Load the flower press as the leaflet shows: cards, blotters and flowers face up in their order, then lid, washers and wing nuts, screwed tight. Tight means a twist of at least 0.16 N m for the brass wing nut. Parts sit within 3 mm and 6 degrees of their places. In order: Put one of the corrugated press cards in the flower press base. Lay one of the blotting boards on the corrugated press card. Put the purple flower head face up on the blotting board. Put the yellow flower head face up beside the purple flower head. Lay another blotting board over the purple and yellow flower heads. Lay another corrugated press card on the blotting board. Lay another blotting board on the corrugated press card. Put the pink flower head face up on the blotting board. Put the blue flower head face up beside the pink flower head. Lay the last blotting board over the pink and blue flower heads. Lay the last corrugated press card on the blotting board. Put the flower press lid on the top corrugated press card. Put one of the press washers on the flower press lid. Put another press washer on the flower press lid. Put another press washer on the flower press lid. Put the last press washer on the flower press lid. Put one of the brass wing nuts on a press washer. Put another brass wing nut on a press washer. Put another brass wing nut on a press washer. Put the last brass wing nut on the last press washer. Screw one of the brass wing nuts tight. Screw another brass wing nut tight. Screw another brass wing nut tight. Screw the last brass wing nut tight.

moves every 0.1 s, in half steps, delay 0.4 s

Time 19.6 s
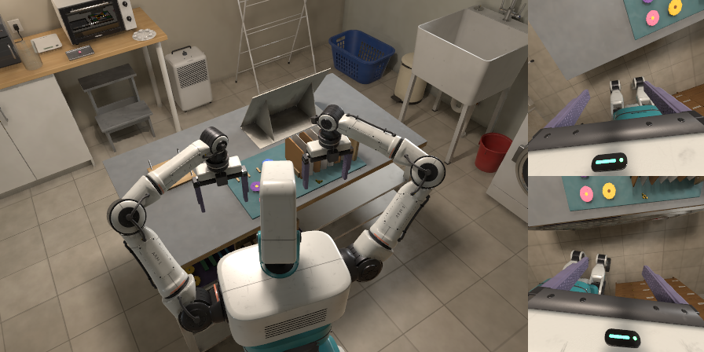C545 R547745490500600500596500528128e608692447 L465743466500600500596500528128e413689413

hold
R500496500 L500496500
R500482500e500482500 L500482500e500482500
R500466500e500464500 L500466500e500464500
R500454500e500456500 L500454500e500456500
R500448500e498456498 L500448500e502456500
R500452500e498456498 L502452500e502458500
R500458500e500458500 L502458500e500458500
R500458500e500458500 L500458500e500458500
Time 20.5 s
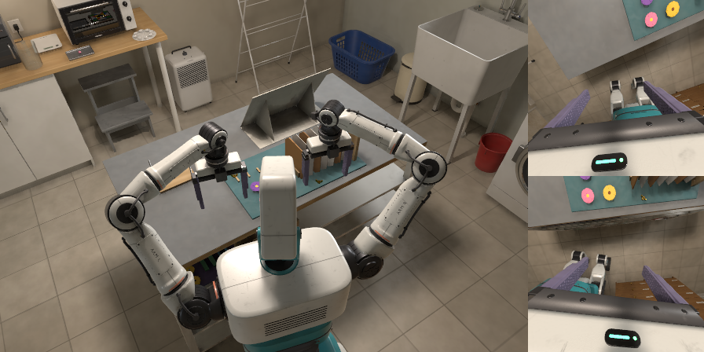C545 R547740490500600500596500528128e608689447 L465738466500600500596500528128e413686413

R500460500e500458500 L498460500e500458500
R500462500e502460500 L500462500e498460500
R500470500e504462502 L500470500e496462500
R500486500e504476502 L500484500e496474500
hold
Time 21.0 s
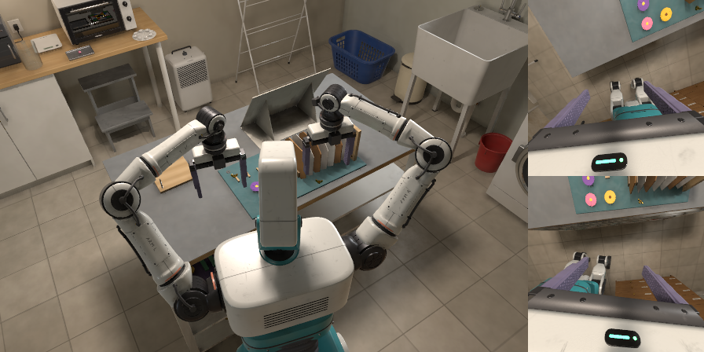C545 R547727490500600500596500528128e607677447 L465725466500600500596500528128e414674413

hold
L500500500
hold
hold
R500498500 B501500497
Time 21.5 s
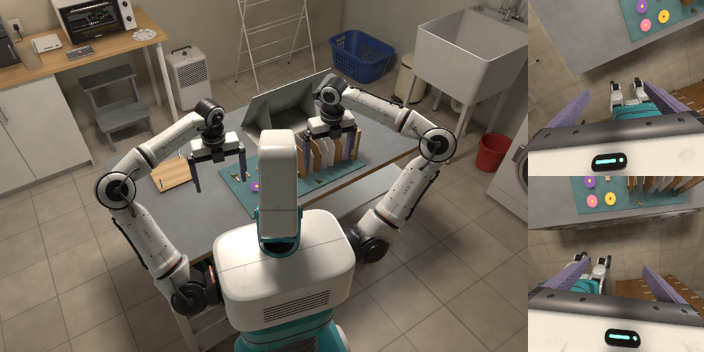C545 R547723490500600500596500528128e608669447 L465720466500600500596500528128e413666413

B503500490
B506500481
B508500473
B511500465
R502500500 B513499457
L502500502 B515499449
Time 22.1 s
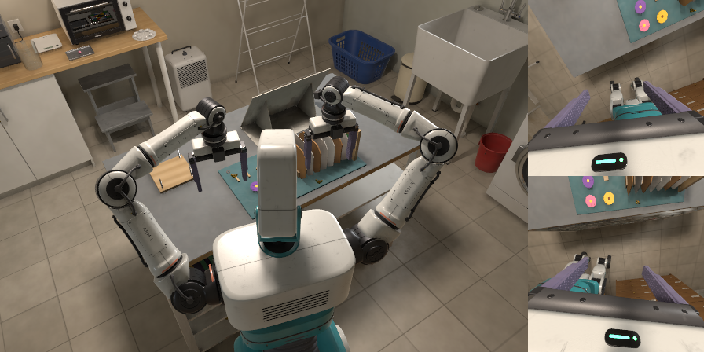C545 R549722490500600500597500526128e608669447 L466720467500600500596500526128e413666415

B517499443
R502500500 B519499438
B521499433
B522499428
B523498424
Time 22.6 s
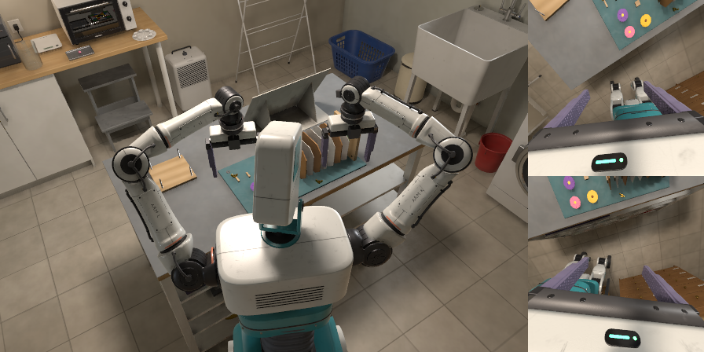C545 R564722489500600500599500510128e615669438 L479720481500600500599500511128e417666435

B524498421
B524498419
B524498418
R500500498 B525498418
B525498419
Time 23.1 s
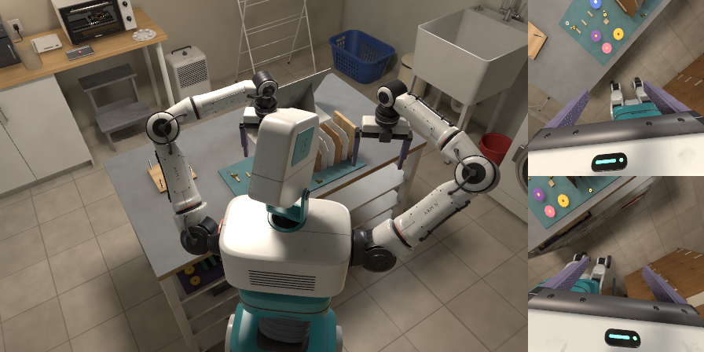C545 R588722483500600500599500484128e623669421 L503720498500600500599500484128e432666469

B524498421
B523498423
B522499426
B520499431
B519499436
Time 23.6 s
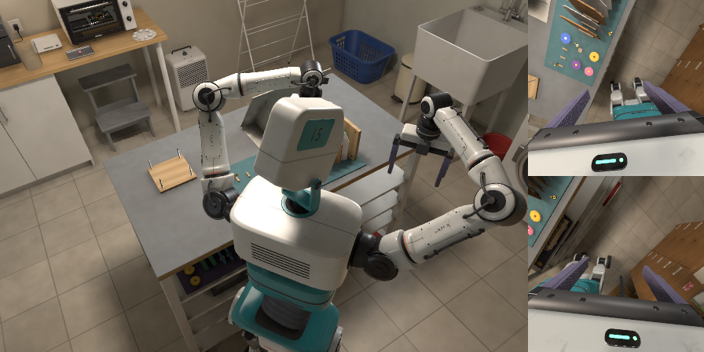C545 R613722468500600500589500454128e627669398 L537720508500600500589500454128e460666503

B518499442
R500500500 B516499448
B513499455
B511500462
B509500470
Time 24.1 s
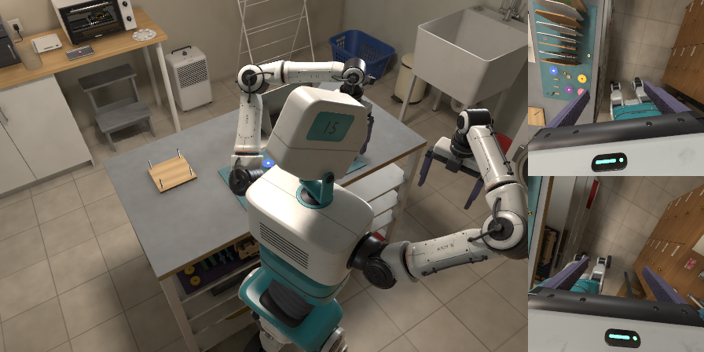C545 R629722450500600500574500432128e625669378 L566720509500600500574500433128e491666524

R500500502 B507500479
R500500502 L498500502 B504500487
B501500494
B496500490
B489500477
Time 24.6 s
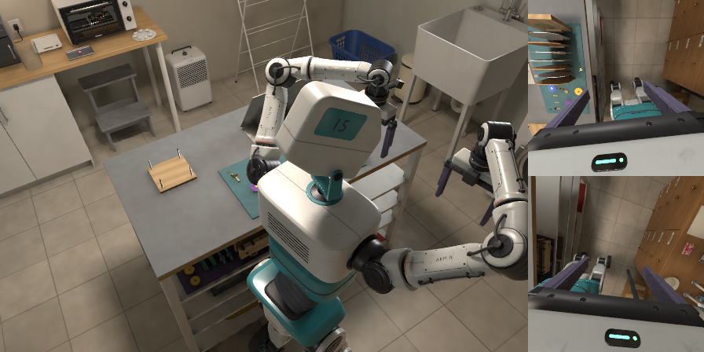C545 R636722438500600500563500422128e620669367 L583720506500600500563500422128e513666533

B483501461
L499498494 B477501448
B473501439
B470502433
B469502430
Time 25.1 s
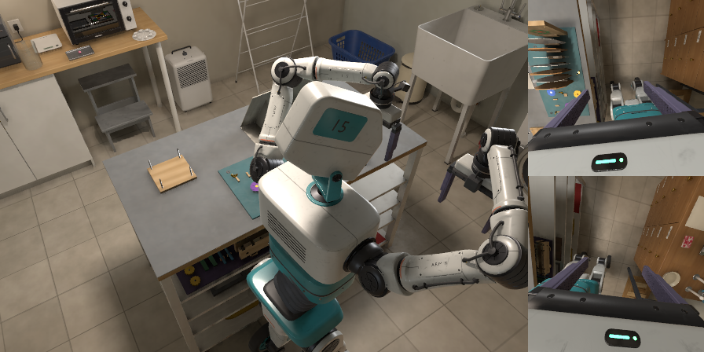C545 R635722431500600500558500418128e616669361 L585720501500600500558500419128e517666533

R498498498 B470502431
L500500500 B473502436
B477502445
R502502504 B481501457
B487500472
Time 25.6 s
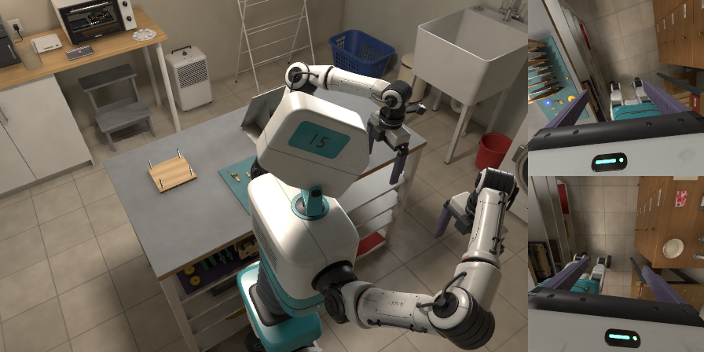C545 R618722396500600500537500407128e585669335 L587720476500600500537500407128e528666524

L500500502 B495500487
R504500504
hold
R500500502
L498500500
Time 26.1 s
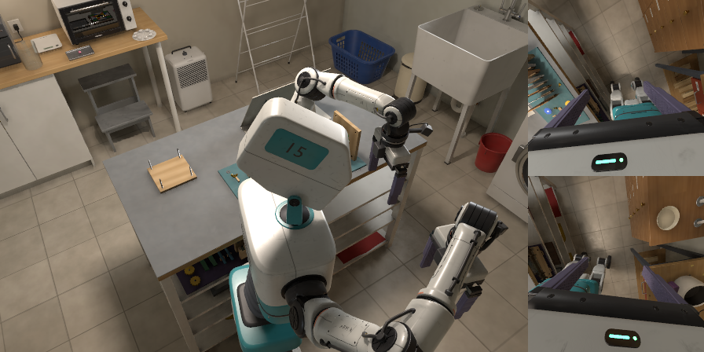C545 R602722376500600500521500402128e556669319 L584720460500600500521500402128e536666516

hold
hold
hold
hold
L504500498498500498500
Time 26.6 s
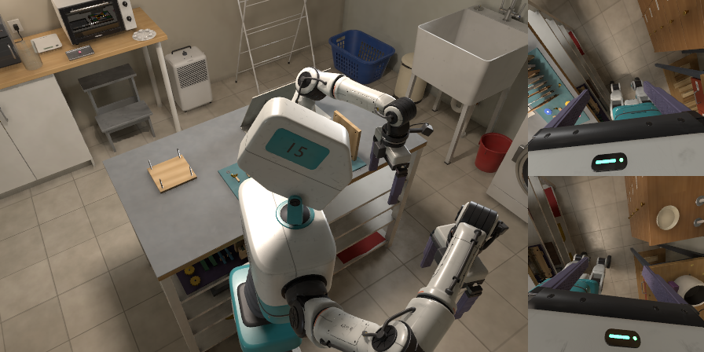C545 R602722376500600500521500402128e555669319 L585720461500600500521500402128e536666516

L512502495493498495500
L517502492491496493500e507514515
L523502490487494491500e510520521
L529500487483492489500e508524527
L535498485481492486500e509528531
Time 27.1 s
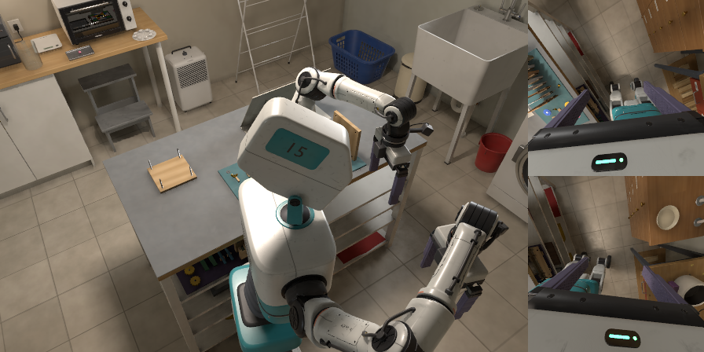C545 R602722376500600500521500402128e555669319 L586720460501600499521498402128e536666516

L539494483476490482500e509534537
L547490484472486480500e508540541
L553482485468482479500e506546544
L557472489464480477500e502552548
L560462495460478475500e498558550
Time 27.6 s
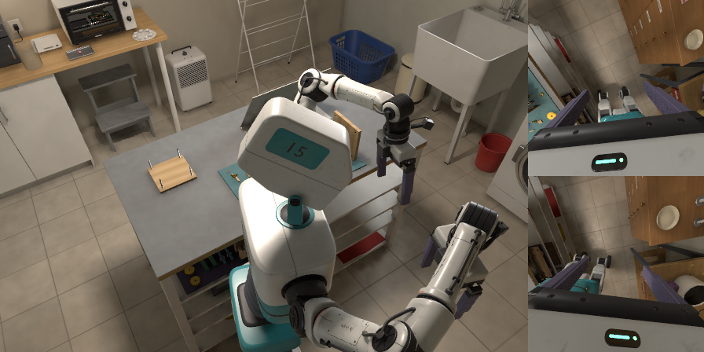C545 R602722376500600500521500402128e555669319 L593720457512598485526482405128e538672522

L565450504453474472500e493564553
L568438518451472470500e487568553
L567426536449470470500e479570552
L563414555445466469500e471576553
L555402575445464465500e460576552
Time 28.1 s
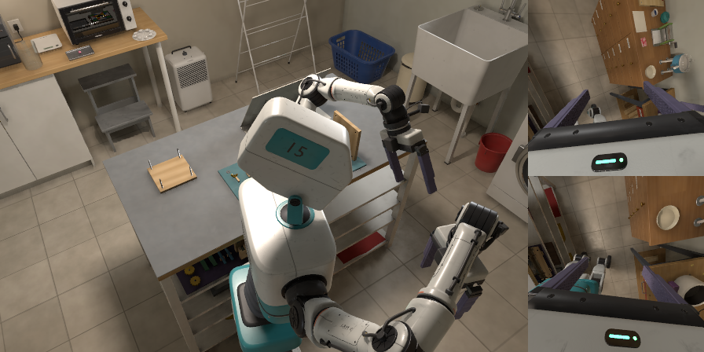C545 R602722376500600500521500402128e555669319 L608713454538583458535446424128e540685534

L543394599444464461500e452574546
L529388620446464459500e440572543
L508384638450464456500e433564536
L481380646456466452500e420556531
L453382645461468449500e412550526
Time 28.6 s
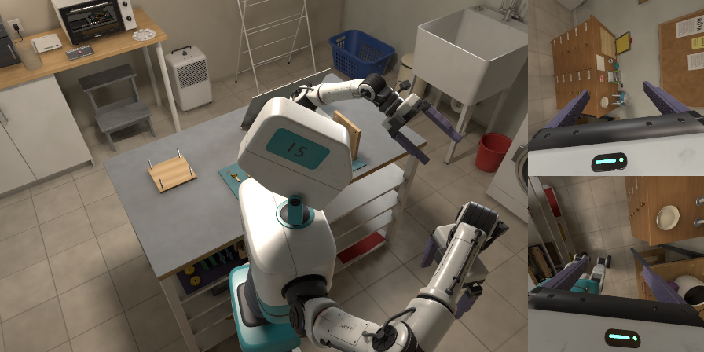C545 R602722376500600500521500402128e555669319 L625690469573540444528408472128e533704548

L429390631471472448500e409538518
L415402608483476449500e411524510
Re500502502 L409416578496480452500e412514504
L412432546508484459500
L423450517517488468500
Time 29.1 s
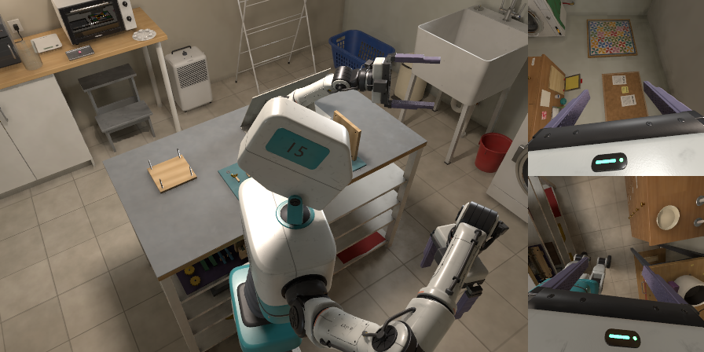C545 R602722376500600500521500402128e555669319 L620658507592481466486402516128e513721558

L442468499520492476500e439484491
Re500498498 L461482489521496484500e447472489
L479492488519500490500e455462486
L491494487516504495500
L499492492508508501500
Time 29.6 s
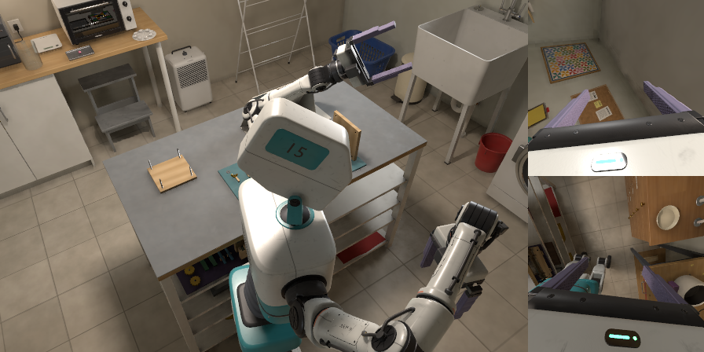C545 R602722376500600500521500402128e555669319 L597639521583448478449415508128e490723558

L504486502500510504500e479452486
L510482505495512507500e491452487
L516480505491516509500e499448486
L520478498489518511500e505446486
L521478490491520511500e513448487
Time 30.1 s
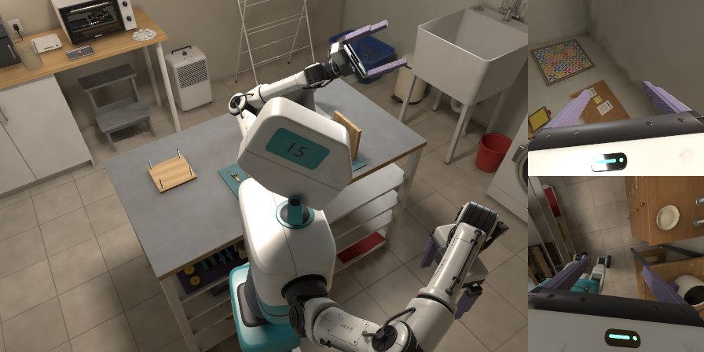C545 R602722376500600500521500402128e555669319 L593636519579447469444417499128e479713555

L524480482491522511500e521450486
L530484473491522513500e527454488
L531486465491524515500e533456487
L532490457491526515500e537460489
L532494453491526515500e541464488
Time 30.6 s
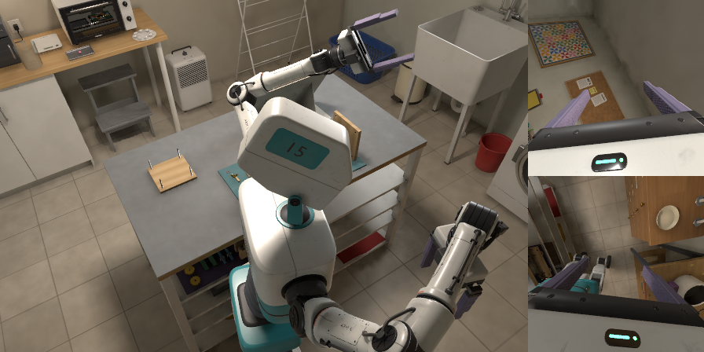C545 R602722376500600500521500402128e555669319 L598631518578451460453413515128e479699551

L534498453491526515500e543468490
L532502451491526517500e545472490
L532504449491524517500e545476490
L530506449493524515500e547482490
L528510451493524515500e547484490
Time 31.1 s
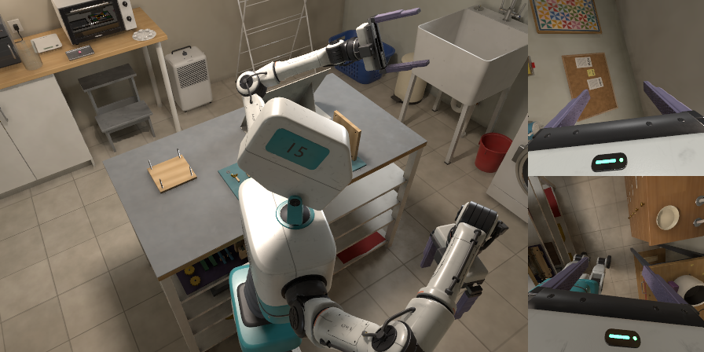C545 R602722376500600500521500402128e555669319 L607628507573458445471409531128e488687547

L526512454491524517500e545488490
L522510456491522515500e543492492
L519512460493520513500e539496492
L517512464495518512500e537496493
L515512469495516512500e534498493
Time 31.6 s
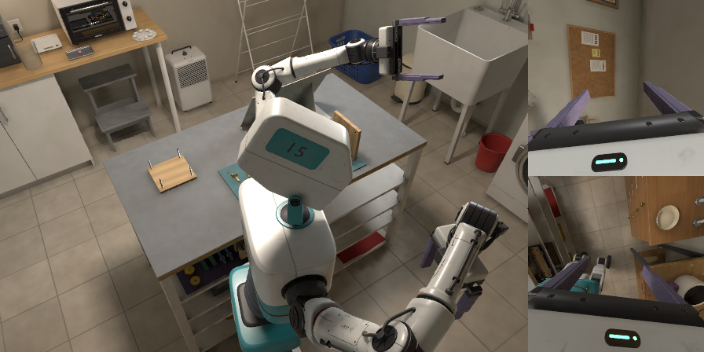C545 R602722376500600500521500402128e555669319 L616630493564465432495409542128e501680544

L514510473495514510500e530500495
L510510477495512508500e526502496
L508508481497510506500e522500496
L507506485497508506500e518500496
L505504490496506504500
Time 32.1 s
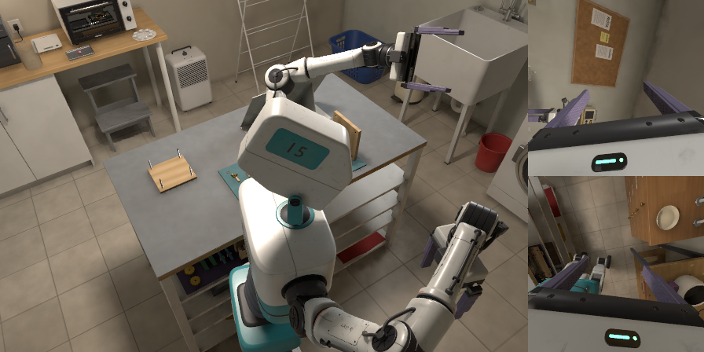C545 R602722376500600500521500402128e555669319 L621633483555468423514413547128e512679542

hold
L500500498
hold
hold
hold
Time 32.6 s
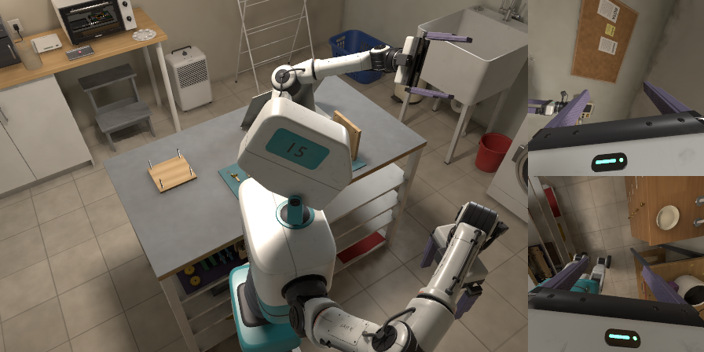C545 R602722376500600500521500402128e555669319 L623635479551468420523415548128e517679541

L487510515510498497500
L471520533522496494500
L451532555535494489500
L436542570545492484500e438494505
L429550579551492483500e429482492
L425552583555490483500e428474482
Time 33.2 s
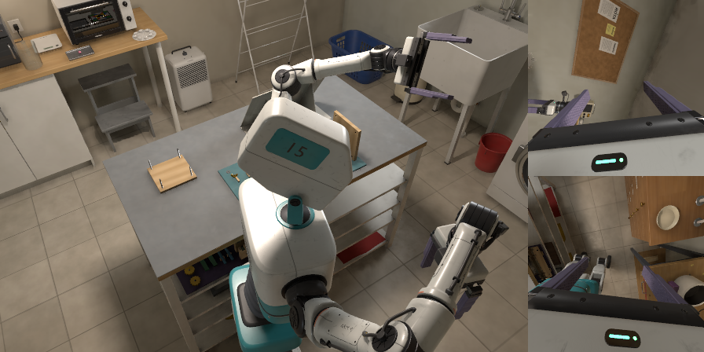C545 R602722376500600500521500402128e555669319 L622635480551470420522414546128e516679541

L425552587557490481500e429470472
L424552589559490481500e435470468
L424550589559490483500e441480471
L424550589557492483500e446490477
L426550591557494483500e452490476
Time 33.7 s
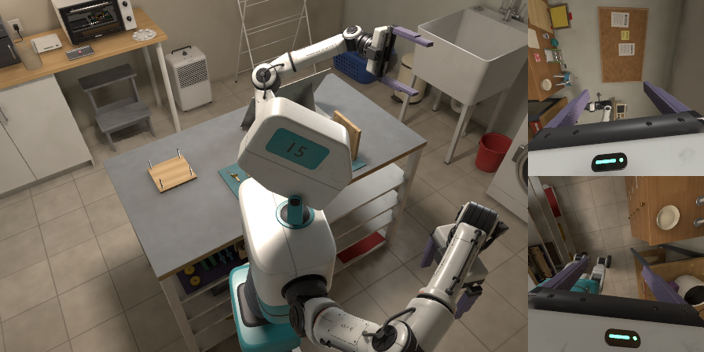C545 R602722376500600500521500402128e555669319 L605647499555497417506401508128e499676541

L426550593557494485500e456492478
L424550593557498487500e465486471
L422550593555502487500e477476462
L424548591555504489500e489470461
L424548591556506493500e501472464
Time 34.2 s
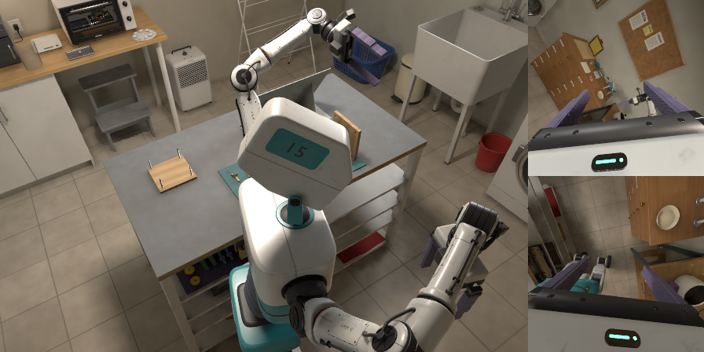C545 R602722376500600500521500402128e555669319 L584661523565527429491410457128e482672535

L422548591556508495500e511474471
L422548593554510497500e518478478
L422548593554512499500e525480488
L422548595554516503500e532486497
L422546595555518505500e535492505
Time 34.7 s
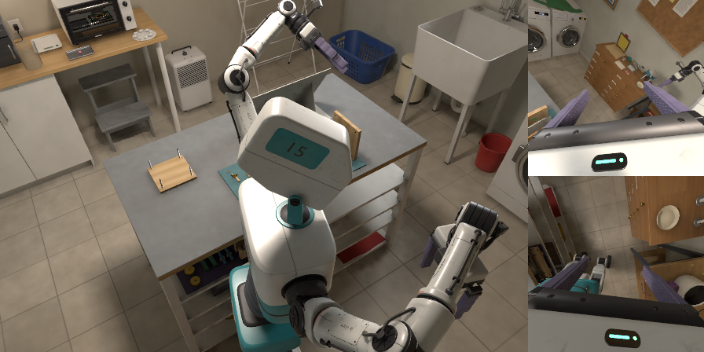C545 R602722376500600500521500402128e555669319 L563674549569551449481444419128e476668526

L420546595555518507500e533498511
L420548595555520511500e532506517
L420546595554522515500e528510522
L420546595554524517500e522512524
L418546598554524517500e514514523
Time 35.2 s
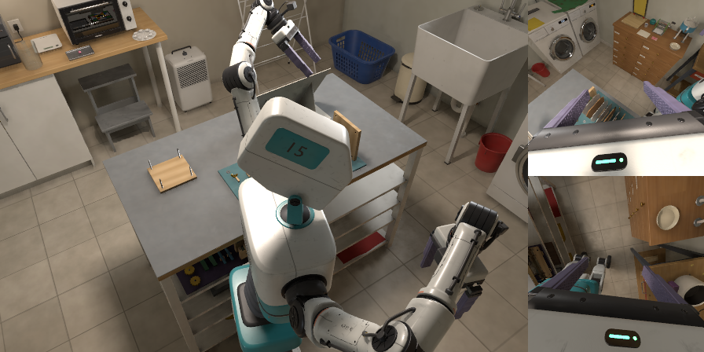C545 R602722376500600500521500402128e555669319 L541687574564571470470488405128e482664525

L418544600554524519500e512514519
L418542600554524519500e511510515
L421540601554524519500e511510511
L421540601554524519500e507510511
L426534595552522518500e505510512
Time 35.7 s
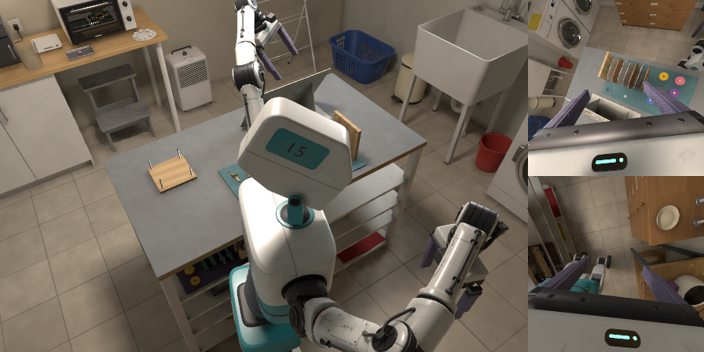C545 R602722376500600500521500402128e555669319 L518700599551586497450527418128e487668531

L435530582545518514500e497512510
L451520563535514511500e490508505
L469512541523508508500
L486502523512504505500
L497500508
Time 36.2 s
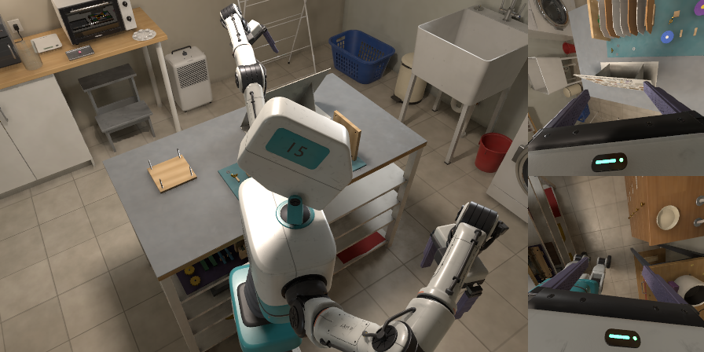C545 R602722376500600500521500402128e555669319 L496712625540587528428549450128e488672536

L500498502502500502500
hold
hold
hold
L500504498
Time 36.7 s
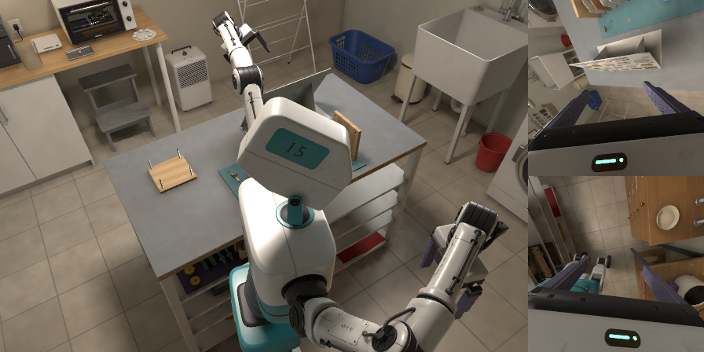C545 R602722376500600500521500402128e555669319 L489715635538583541422552465128e486674537

L500508496500498500500
hold
hold
hold
hold
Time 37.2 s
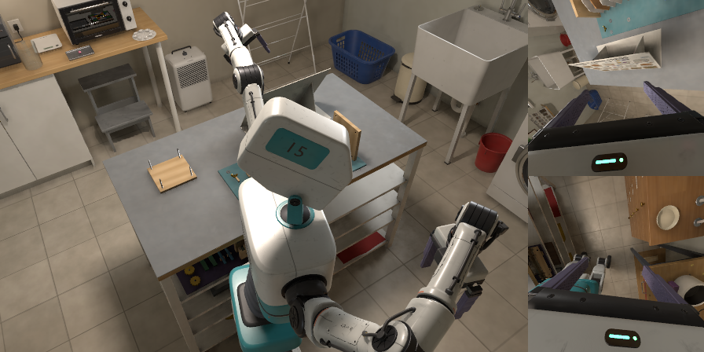C545 R602722376500600500521500402128e555669319 L488715634537583541422552465128e486673536

L498500500498500498500
hold
hold
hold
hold
L502500502
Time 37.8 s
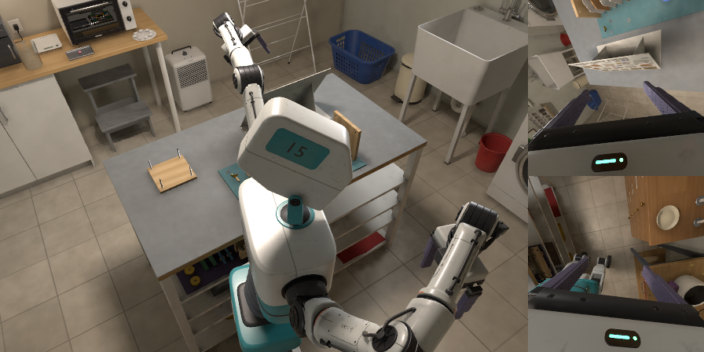C545 R602722376500600500521500402128e555669319 L488716634537583541422552464128e486673536

L507498509504500498500
L518492521507496491500
L529484532511490483500
L540474545516486475500
L547464556519482468500
L552454564521478460500
L554442567520474452500
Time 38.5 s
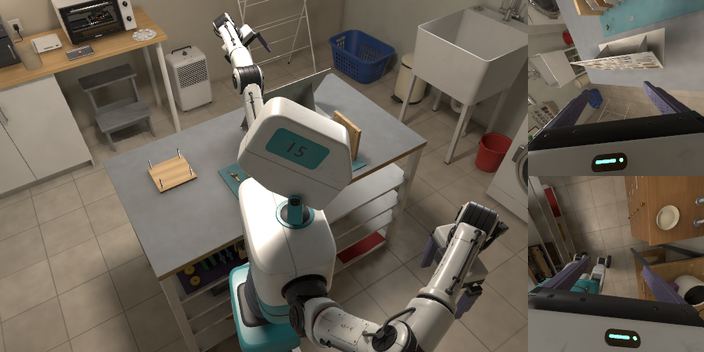C545 R602722376500600500521500402128e555669319 L490715636539581543424555465128e486673537

L552432570519468446500e488498495
L546424568517464438500e485498493
L536420561512462433500e487496493
L523422556506460429500e489496493
L510430549501458426500
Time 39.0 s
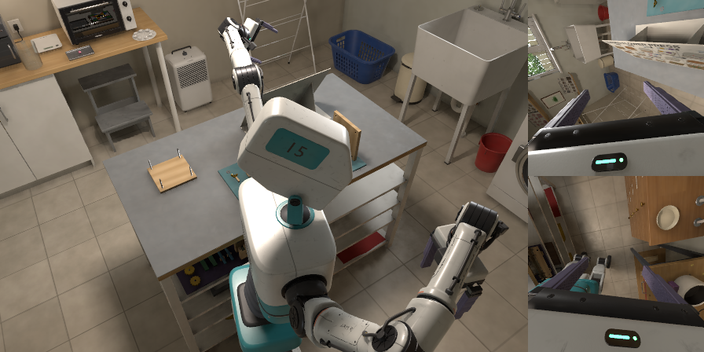C545 R602722376500600500521500402128e555669319 L503704652552557563454581465128e485673536

L500444540495458424500
L493462529489458425500
L487480517484460427500
L487500507480462432500
L490514499476466436500e486500495
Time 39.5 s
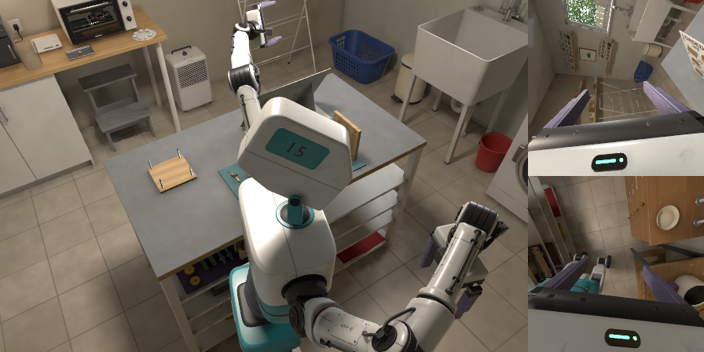C545 R602722376500600500521500402128e555669319 L511684668548518586524592468128e482673535

L495528492473470442500e497496494
L501532484474472452500e497496494
L506540477474478458500e493498495
L508538475477482466500e493498495
L508534477480486474500e494500497
